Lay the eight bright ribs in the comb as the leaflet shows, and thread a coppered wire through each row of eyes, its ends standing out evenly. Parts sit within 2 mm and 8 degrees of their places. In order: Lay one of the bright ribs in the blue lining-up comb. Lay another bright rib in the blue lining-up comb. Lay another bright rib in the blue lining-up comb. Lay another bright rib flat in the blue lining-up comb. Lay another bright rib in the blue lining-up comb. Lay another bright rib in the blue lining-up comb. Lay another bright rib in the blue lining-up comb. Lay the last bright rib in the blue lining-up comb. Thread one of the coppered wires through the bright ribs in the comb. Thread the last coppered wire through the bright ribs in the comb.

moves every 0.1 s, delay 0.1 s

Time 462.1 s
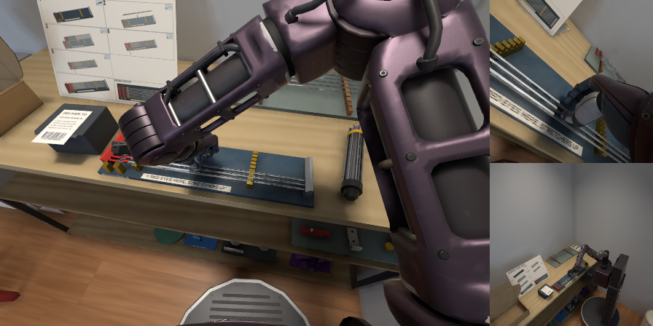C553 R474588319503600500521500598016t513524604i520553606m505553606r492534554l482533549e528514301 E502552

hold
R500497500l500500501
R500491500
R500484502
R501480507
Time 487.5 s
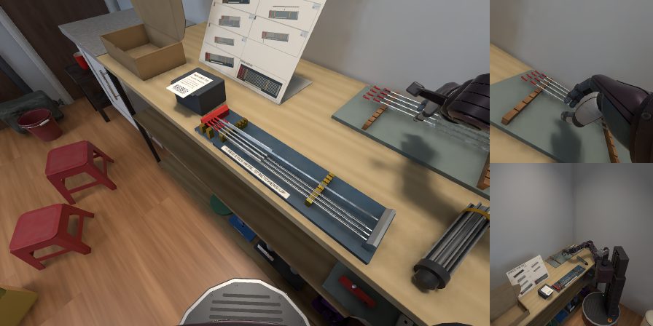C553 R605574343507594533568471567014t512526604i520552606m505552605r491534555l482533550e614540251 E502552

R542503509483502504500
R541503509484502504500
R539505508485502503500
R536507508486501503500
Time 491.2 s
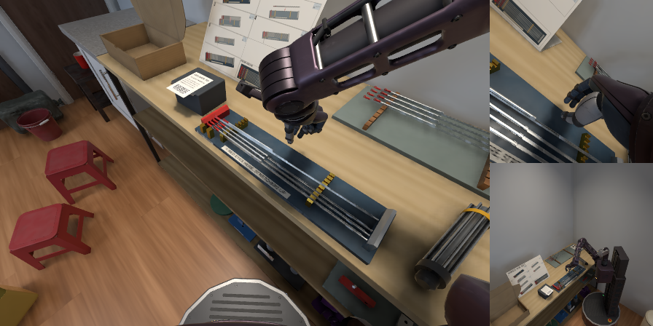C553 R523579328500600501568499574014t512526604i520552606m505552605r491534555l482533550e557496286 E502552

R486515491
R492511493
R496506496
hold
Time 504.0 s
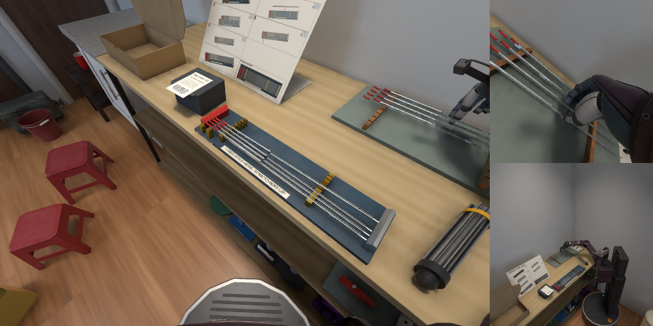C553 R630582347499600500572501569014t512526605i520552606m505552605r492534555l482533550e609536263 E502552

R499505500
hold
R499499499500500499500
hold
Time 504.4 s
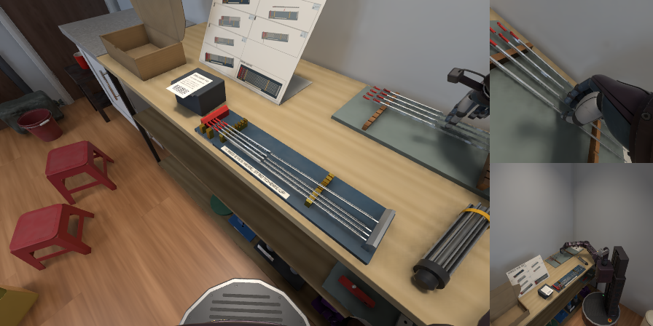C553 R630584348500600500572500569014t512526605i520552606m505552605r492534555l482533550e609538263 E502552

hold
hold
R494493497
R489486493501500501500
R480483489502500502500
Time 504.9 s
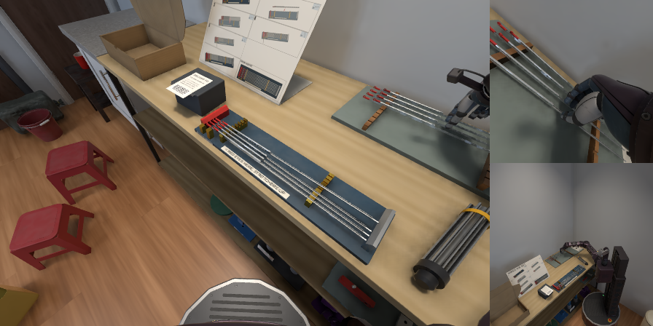C553 R629583347500600500572500569014t512526605i520552606m505552605r492534555l482533550e610537261 E502552

R471484486504500503500
R460489483506500505500
R452493481508500506500
R448495481509500507500
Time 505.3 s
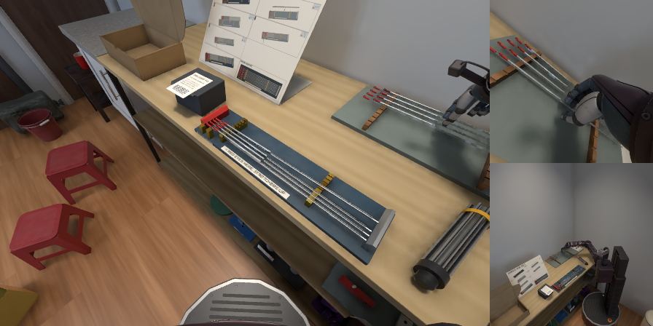C553 R616577341495600507572499569014t512526605i520552606m505552605r492534555l482533550e613539254 E502552

R446496481509500507500
R446496481508500508500
R446496482508500508500
R445497482505500506500e499496501
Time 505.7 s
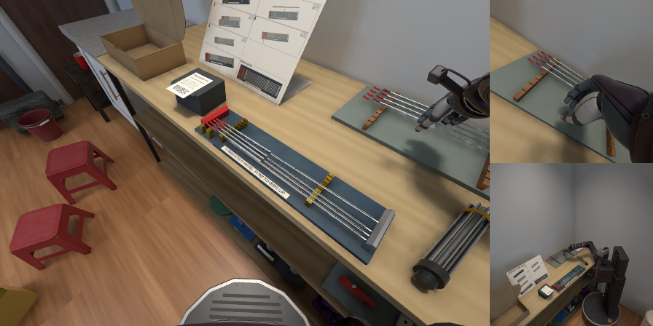C553 R595575335486597519573496569014t512526605i520552606m505552605r492534555l482533550e614542249 E502552

R443499482503499503500e496485508
R442500483499499500500e489467519
R443502483495499497500e480449527
R445503484492499495500e469440534
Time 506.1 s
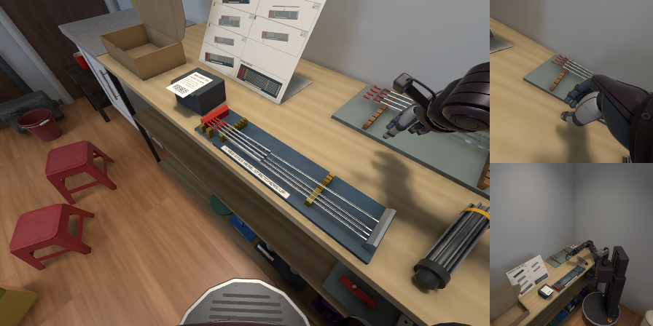C553 R573575328484596522572496569014t512526605i520552606m505552605r492534555l482533550e610530256 E502552

R445504484491499494500e458440539
R445504484490499493500e447443540
R445504483490499493500e435443536
R448505483491499493500e428448528
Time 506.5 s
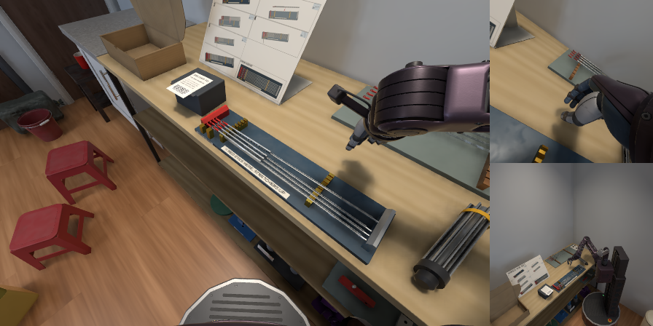C553 R551577321493599510571498570014t512526605i520552606m505552605r492534555l482533550e590506271 E502552

R451505484492499494500e430460523
R461509485494500496500e446478518
R472512487496500498500e461489513
R484512489e473494508
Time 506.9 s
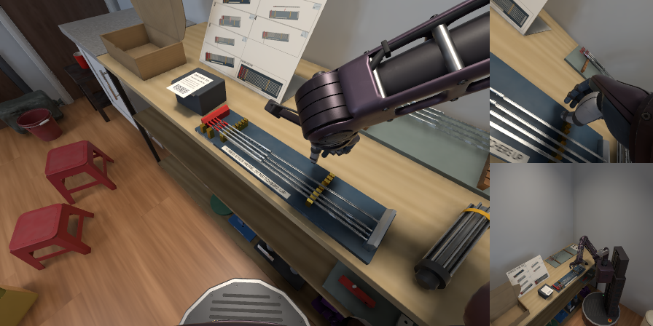C553 R534580314500600501571499571014t512526605i520552606m505552605r492534555l482533550e566494279 E502552

R490509492e481495504
R495505496e491497502
hold
R499500500
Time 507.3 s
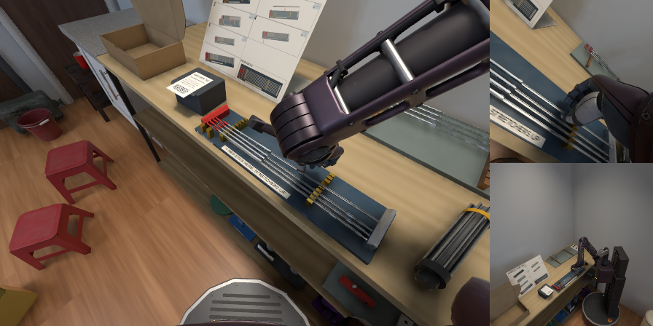C553 R531583312500600500571500571014t512526605i520552606m505552605r492534555l482533550e561493281 E502552

hold
hold
R498505499
R498510499
R497513499
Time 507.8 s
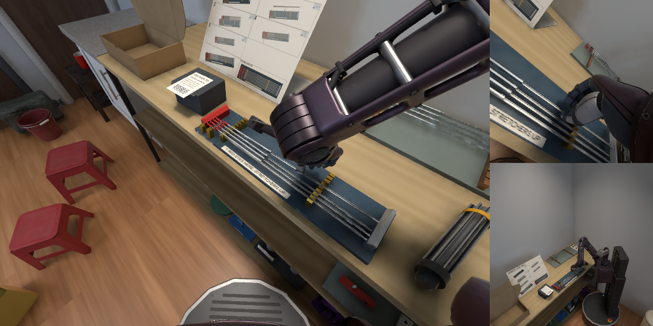C553 R531584312500600500571500571014t512526605i520552606m505552605r492534555l482533550e560494282 E502552

R497511500
R497507499
R497503498
R497501497
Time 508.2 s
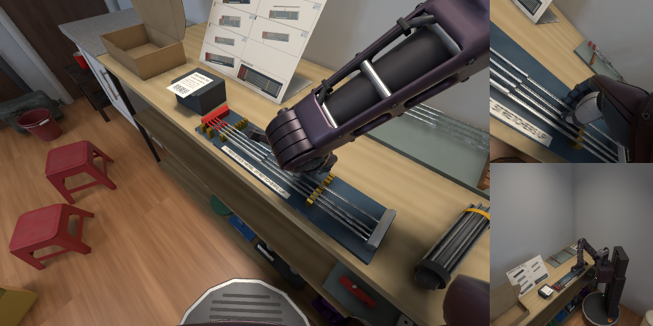C553 R530588312500600500571500571014t512526605i520552606m505552605r492534555l482533550e558496285 E502552

R497500497
hold
R498499498t500499500
R499495499
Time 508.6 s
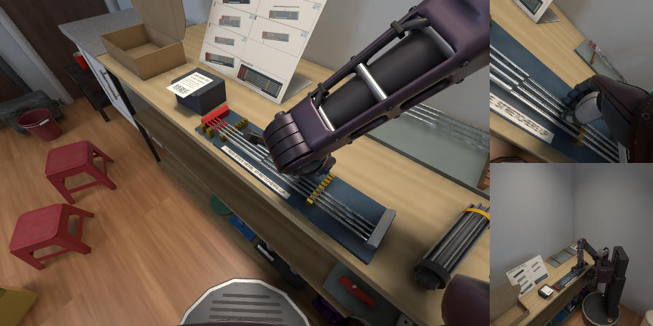C553 R529588311500600500571500571012t512527605i520552606m505552605r492534555l482533550e558496285 E502552

R499490500t500498500
R500487501
R500488500
R500493500
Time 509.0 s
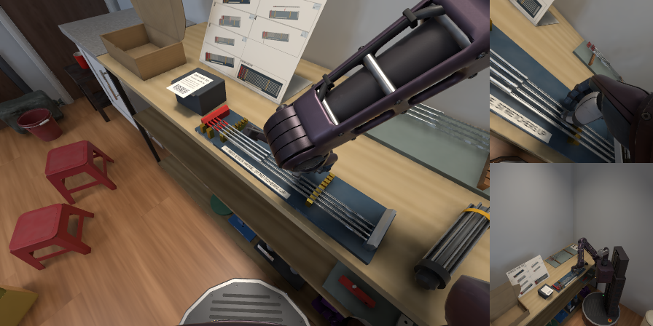C553 R529585311500600500571500571014t512526604i520552606m505552605r492534555l482533550e560494282 E502552

hold
hold
hold
R503492504
R509485508500500501500
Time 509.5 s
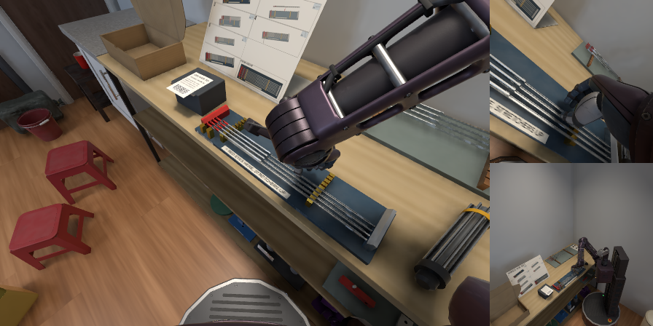C553 R530583311500600500571500571014t512526604i520552606m505552605r492534555l482533550e561493281 E502552

R520481512502502503500e528497480
R530482514503504505500e538501476
R541485516505506508500e552511473
R550490517507507511500e568529471
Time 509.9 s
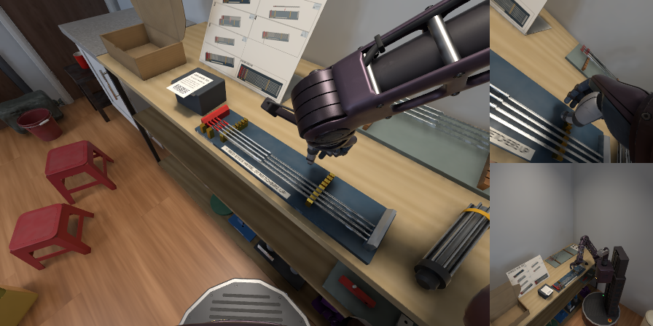C553 R539576316495600503573502568014t512526604i520552606m505552605r492534555l482533550e576494272 E502552

R555493518508508513500e574545468
R557493518508509513500e569555465
R556493517508509513500e558561465
R556493517508509512500e546562467
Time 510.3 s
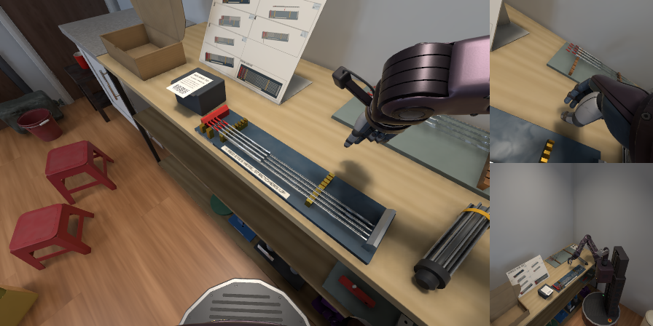C553 R560573324478596514579509560014t512526604i520552606m505552605r492534555l482533550e603514258 E502552

R556495518506507509500e533556473
R557497519504505505500e520544481
R555500519501501499500e510528490
R554502520497497494500e504515499
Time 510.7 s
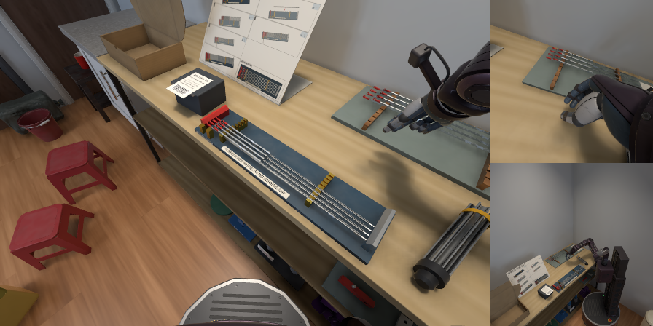C553 R583571332468592523583515554014t512526604i520552606m505552605r492534555l482533550e613533250 E502552

R553504520495494489500
R553505521493493487500
R552505521493492486500
R551505521493492486500
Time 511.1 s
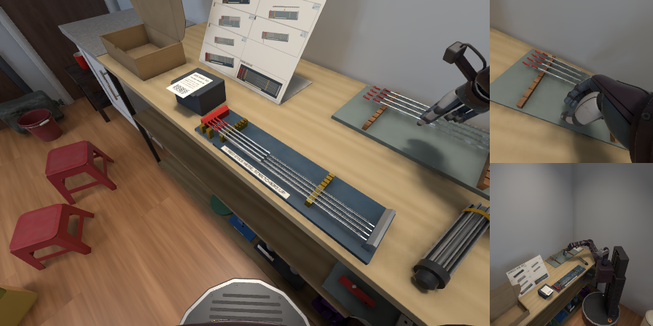C553 R605574339479597513580509560014t512526604i520552606m505552605r492534555l482533550e612533253 E502552

R549506520493492486500e494503521
R546508519493493487500
R534513515495494490500
R519516510498496493500e497508512
